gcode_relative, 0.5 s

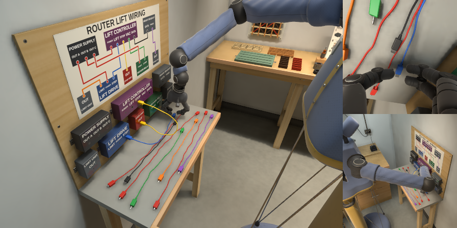R 743 -276 33, 20 -14 -97, 93 35 14, 23, tips 0 -24 159, 15 23 160, -15 22 160. Base. Camera 335 681 768, 33 -74 -58, -91 -40 0

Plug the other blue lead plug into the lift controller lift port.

G91 G1 X3.9 Y-0.7 Z-21.8 A-0.6 B-0.7 C-0.1 S23.8
